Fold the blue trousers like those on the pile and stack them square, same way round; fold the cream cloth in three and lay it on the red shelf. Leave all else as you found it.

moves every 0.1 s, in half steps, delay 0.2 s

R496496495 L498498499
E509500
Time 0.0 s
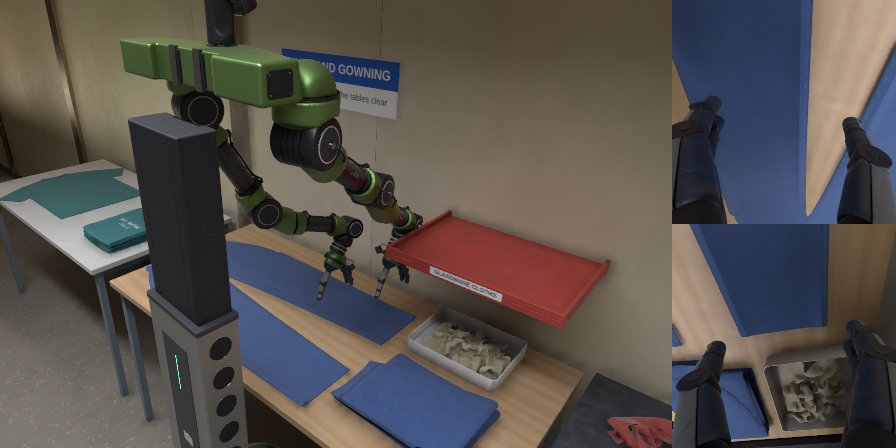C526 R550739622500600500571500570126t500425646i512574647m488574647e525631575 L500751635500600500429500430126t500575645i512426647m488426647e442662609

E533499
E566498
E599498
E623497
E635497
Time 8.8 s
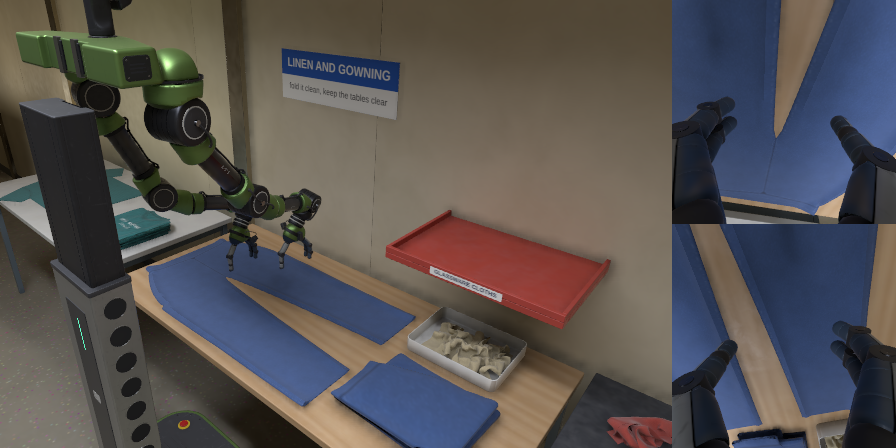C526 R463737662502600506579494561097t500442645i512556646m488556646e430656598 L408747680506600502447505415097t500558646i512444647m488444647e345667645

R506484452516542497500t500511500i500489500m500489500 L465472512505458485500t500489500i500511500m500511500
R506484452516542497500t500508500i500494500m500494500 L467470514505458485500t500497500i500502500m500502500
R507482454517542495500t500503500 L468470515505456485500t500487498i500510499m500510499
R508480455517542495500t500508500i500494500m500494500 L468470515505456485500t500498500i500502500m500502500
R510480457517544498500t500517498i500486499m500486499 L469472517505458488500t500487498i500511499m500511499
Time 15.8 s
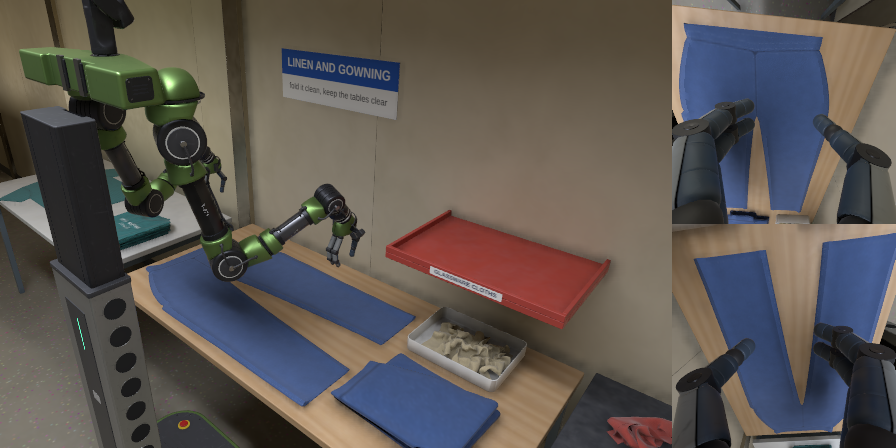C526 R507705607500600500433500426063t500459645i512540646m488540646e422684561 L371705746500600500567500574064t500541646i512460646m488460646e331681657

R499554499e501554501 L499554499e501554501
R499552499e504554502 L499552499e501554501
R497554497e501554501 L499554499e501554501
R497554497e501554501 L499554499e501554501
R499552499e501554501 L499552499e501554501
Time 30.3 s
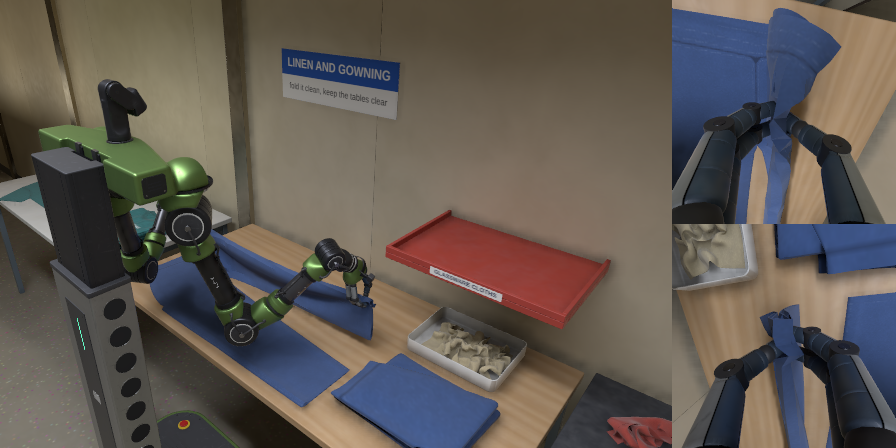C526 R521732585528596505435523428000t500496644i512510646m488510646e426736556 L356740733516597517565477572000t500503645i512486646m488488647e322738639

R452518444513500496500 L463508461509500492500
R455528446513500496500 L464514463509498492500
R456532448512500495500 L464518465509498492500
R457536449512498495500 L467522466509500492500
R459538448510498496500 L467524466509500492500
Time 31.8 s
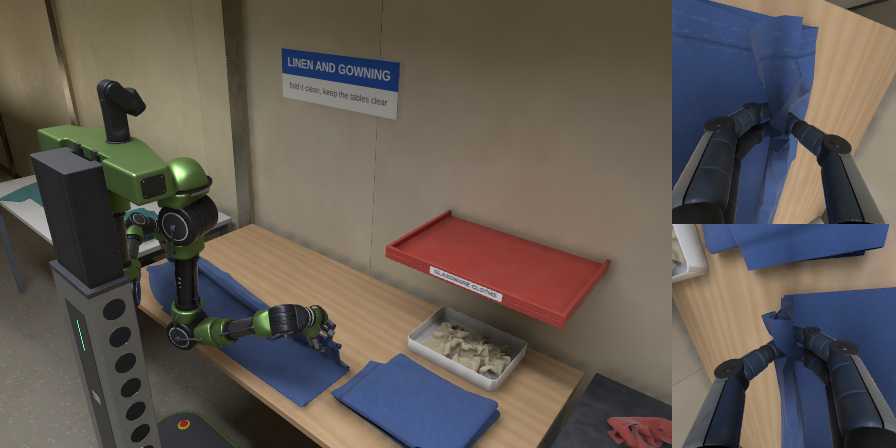C526 R494751554536588532441547435000t500496644i512510646m488510646e388738559 L335755710532588535559452566000t500503645i512486646m488488647e328734597

R471558462510498496500 L475548474507500493500
R472560466510498496500 L476548476507500493500
R475558469510498496500 L479546479506500495500
R479554473509498498500 L481542482506500495500
R483546478507498499500 L485534484
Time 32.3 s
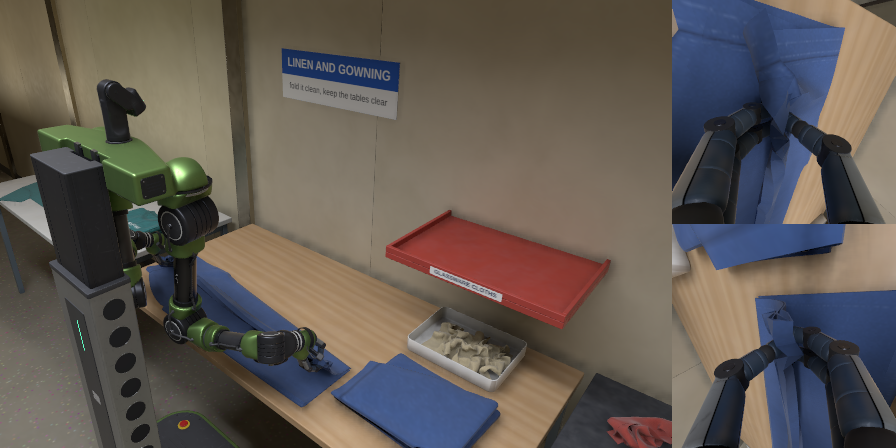C526 R487763547538584539444554437000t500496644i512510646m488510646e387737564 L330764705537584540556446563000t500503645i512486646m488488646e335731593

R488536484 L489526488503498497500
R493522490 L492516494
R497510494501500499500 L495508497501500499500
hold
hold
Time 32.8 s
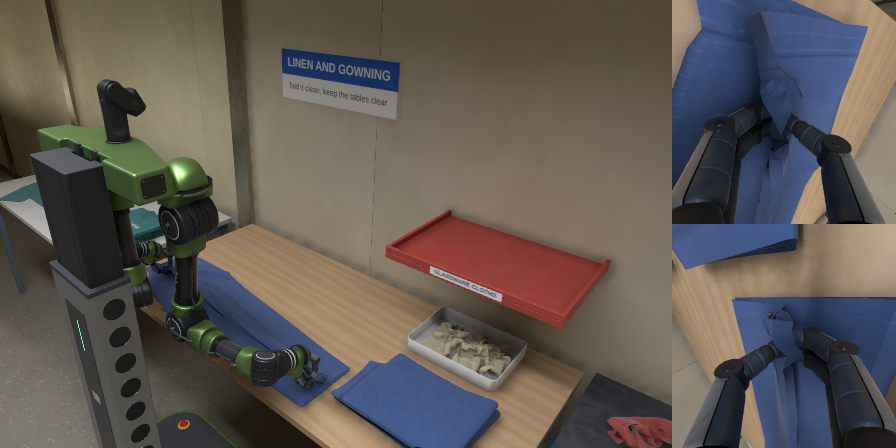C526 R485771544538582542445557439000t500496644i512510646m488509646e388737565 L328770702538582543554443561000t500503645i512486646m488488646e339730593

hold
R499498499499500501500t500523485i500481490m500480490 L500500500499500501500t500474483i500521490m500522489
R499498499497500503500t500510494i500493496m500492496 L499500499497500503500t500489492i500510496m500510495
R499498499494500505500t500481502i500516501m500516501 L499498499494500505500t500518500i500487500m500487500
R497498497493500507500t500465503i500526502m500526502 L497498500493500507500t500535501i500473501m500474501
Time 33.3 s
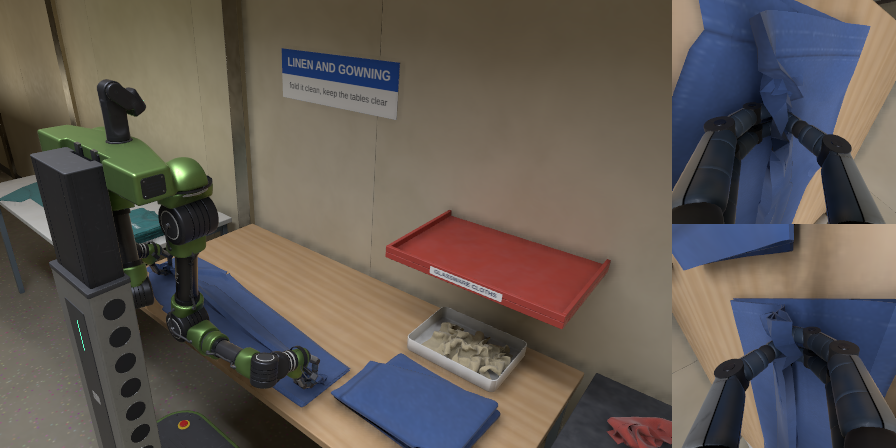C526 R484771544538582542445557439000t500496644i512510646m488510646e388737565 L328771702538582542555443561000t500504645i512486646m488488646e338730593

R497498497491500508500t500458502i500534501m500534501 L497498500491500508500t500536502i500469501m500470501
R497498497490500509500t500472500i500524500m500524500 L499500499490500509500t500528500m500477500
R499498499488500511500t500488499i500512499m500513499 L499500499489500512500t500514499i500490499m500488499
R499500499488500511500i500506499 L499500499488500511500
R497500497488500511500i500505500m500505500 L499500499488498511500t500502500i500496500
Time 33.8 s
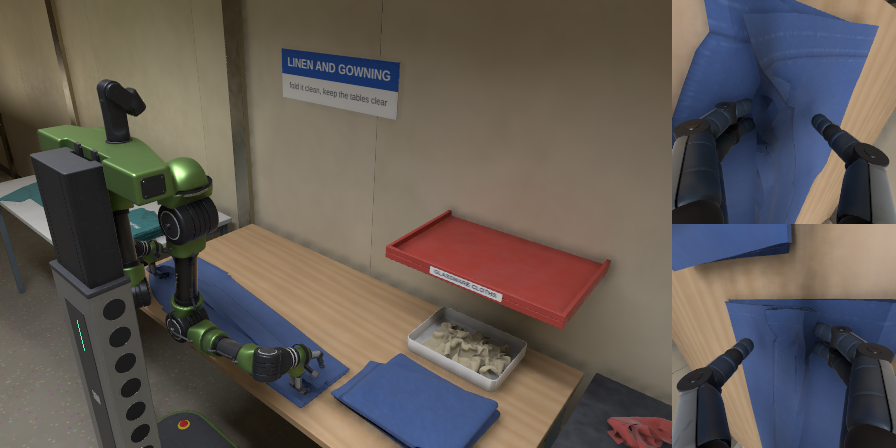C526 R484771543533587536442549435069t500455646i512541647m488541647e387737564 L328771702533587537558451565068t500544646i512458647m488458647e336731592

R496500498488500511500i500504500m500504500 L499498499488500511500m500497500
R496500498488500511500 L499498499488500511500i500497500
R496498498488500511500i500503500 L497500497488500511500i500499500m500499500
R499498499490500509500i500502500 L497500497490500509500
R499498499490500509500i500499500m500500499 L499500499490500509500i500501500
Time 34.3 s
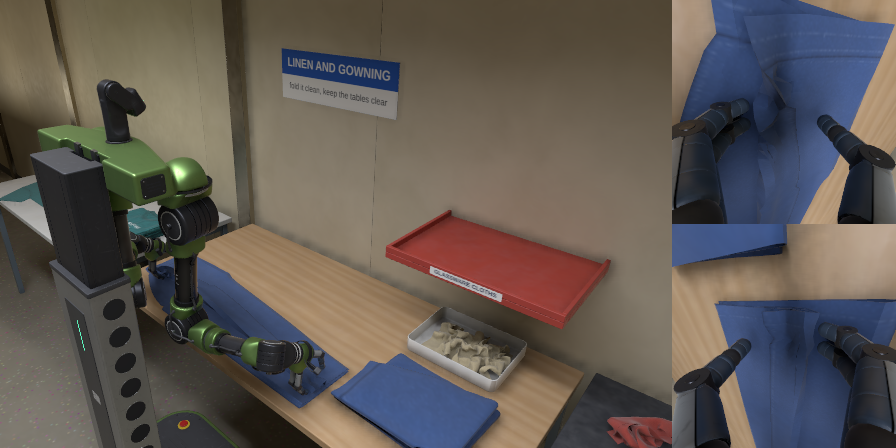C526 R484771542526592528438538431074t500454646i512545647m488545647e388737562 L327771702526592529561461569074t500546645i512455647m488455646e332732593

R499500499488500511500m500499500 L499500499488500511500
R496498498488500511500 L499500499488500511500
R496498498488500511500 L499500499490500509500
R497498500488500511500 L499500499493500507500
R499498499488500511500
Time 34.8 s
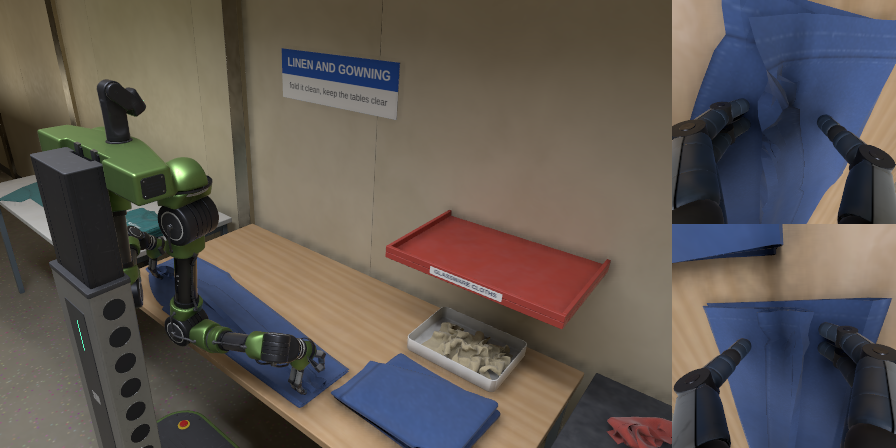C526 R483771542519596521436528429073t500454646i512545647m488545647e388737561 L327771701519596521564472571074t500546646i512455647m488455646e329733594

R499498499490500509500
R500498497493500507500
R499500499
hold
hold
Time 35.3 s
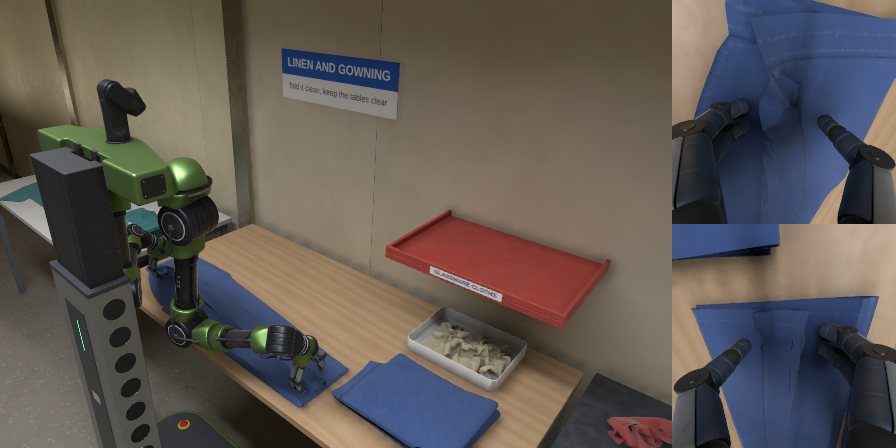C526 R483771542513598514434519427073t500454646i512545647m488545647e389738559 L327771701517597520564474572074t500546646i512455647m488455646e328733595

hold
hold
hold
R499500501
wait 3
R499490501499500501500t500495500i500504500m500504500 Lt500504500i500496500m500496500
R500484503t500492500i500508500m500508500 Lt500508500i500492500m500492500
R500484503
R499490501499500501500
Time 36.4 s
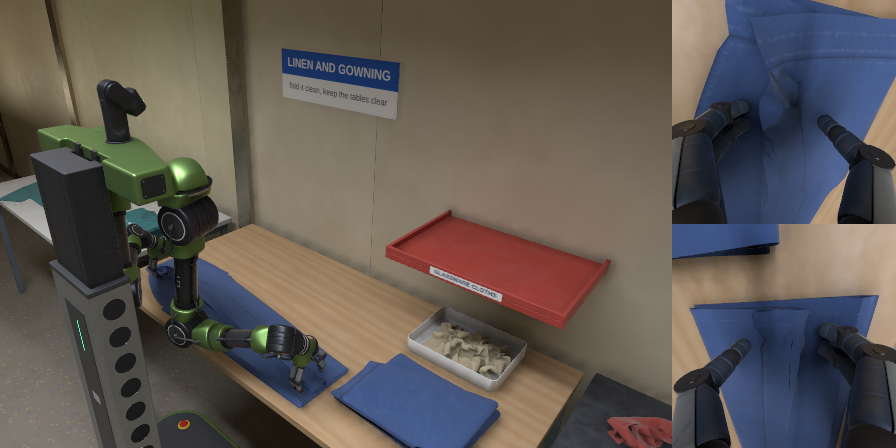C526 R483770542512598514434518427077t500452646i512547647m488547647e389738559 L327771701517597520564474572077t500548646i512453647m488453647e328733595

hold
hold
hold
B499500500
B491500500
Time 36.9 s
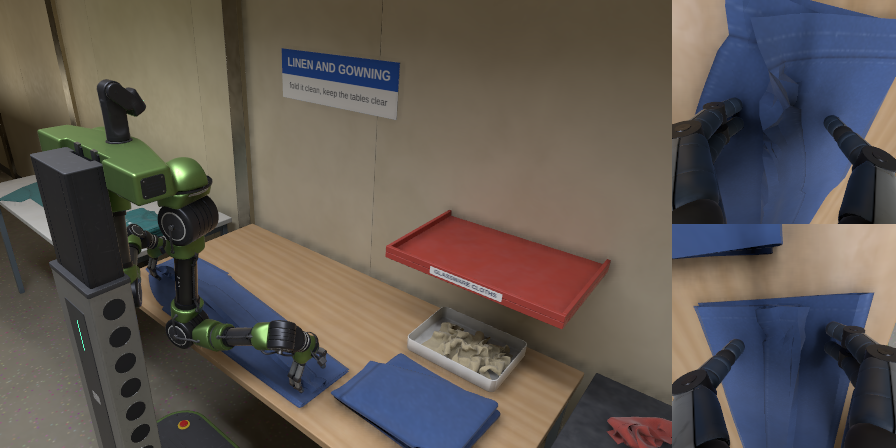C526 R483769542512598513434517427088t500447646i512552647m488552647e389738559 L327771701517597520564474572089t500554646i512448647m488448646e328733595

B478500500
R496498496 B462500500
B451500500
B444500499
B444500499
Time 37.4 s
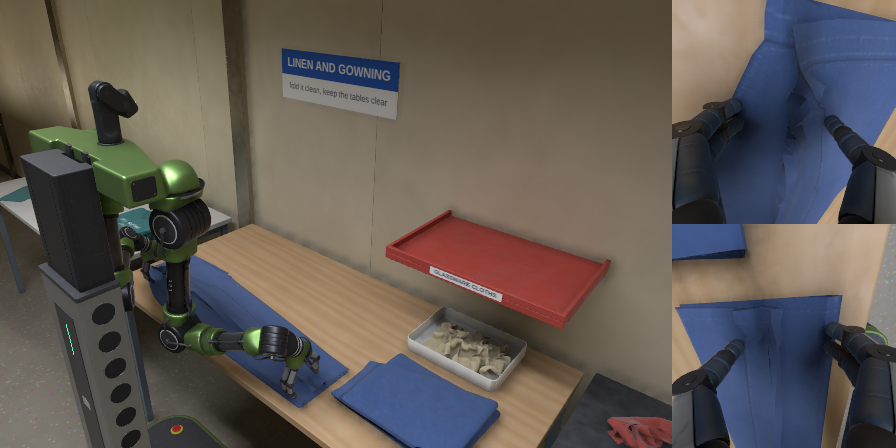C526 R473769532511599513434517427088t500447646i512552647m488552647e380738548 L318771691517597519564474572089t500554646i512448647m488448646e319733584

B450500500
B462500500
B476500500
hold
hold
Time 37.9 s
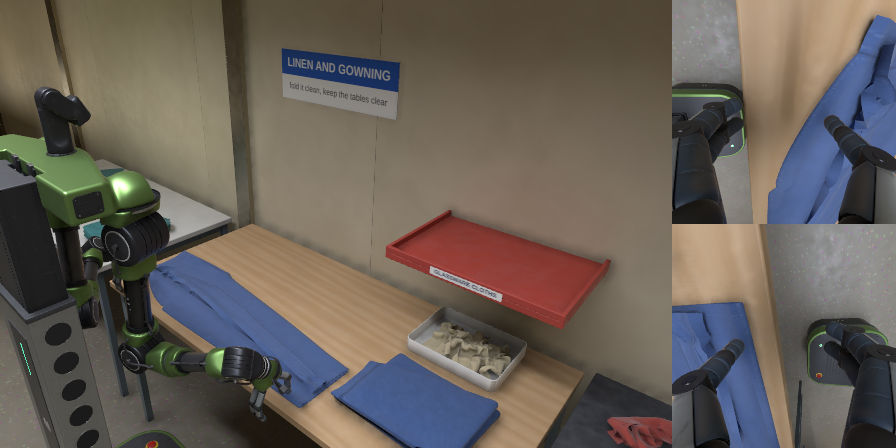C526 R457769513512598513434518427088t500447646i512552647m488552647e364738531 L301771672518596520564473572089t500554646i512448647m488448646e303733567

hold
hold
hold
hold
hold
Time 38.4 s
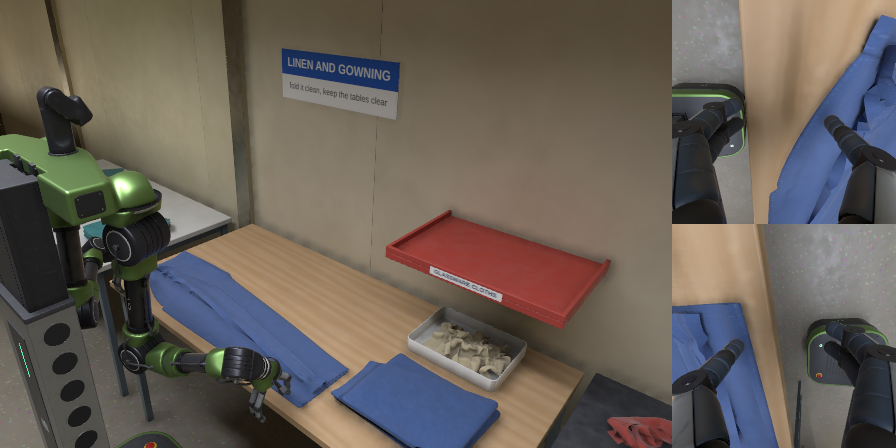C526 R458769514511599513434517427088t500447646i512552647m488552647e364738531 L302771673517597520565474572089t500554646i512448647m488448646e303733567

hold
hold
R500498500 L500498500
R499488499e500490500 L499490499e500490500
R499474499e500474500 L499474499e500474500
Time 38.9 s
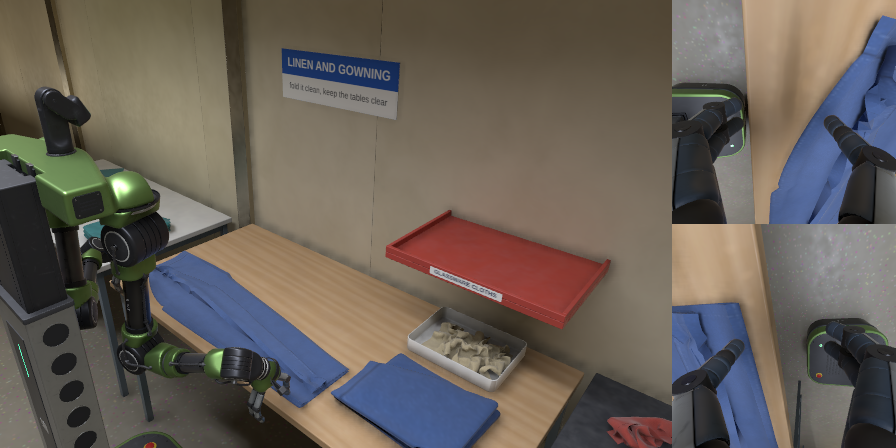C526 R457769514512599513434517427088t500447646i512552647m488552647e364738531 L302771673517597520564474572089t500554646i512448647m488448646e303733567

R499456499e500458500 L499456499e500458500
R500442500e501450499 L499440501e499450501
R500434500e501446499 L499436501e500448503
R500438500e501446499 L499438501e499446501
R497440500e500446500 L499442499e500446500
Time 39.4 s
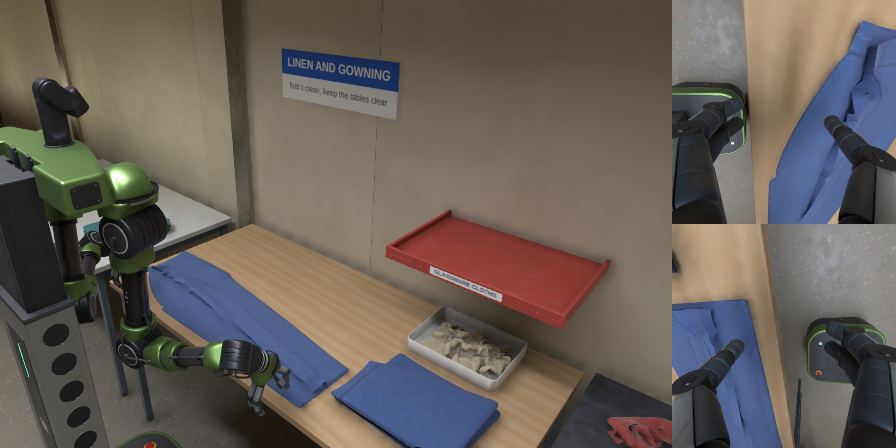C526 R457760514512598513434517427088t500447646i512552647m488552647e364730530 L302762673517597520565474572089t500554646i512448647m488448646e303725567

R497446500e500446500 L499446499e500446500
R499446499e500446500 L499448499e500446500
R500448500e500446500 L500448500e500446500
R500446500e500446500 L500446500e500446500
R500450500e499446501 L500450500e500446500
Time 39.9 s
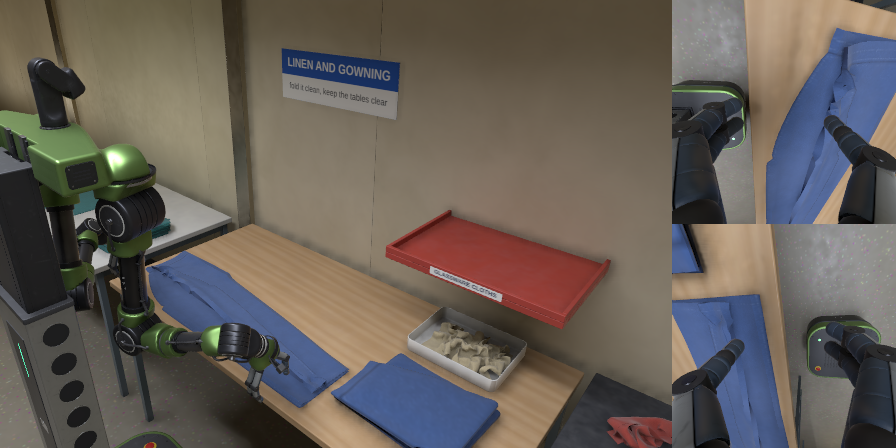C526 R457748514512598513434517427088t500447646i512552647m488552647e365719530 L302750673517597520565474572089t500554646i512448647m488448646e303714567

R499462499e496450501 L499462499e501450499
hold
hold
hold
L499498501
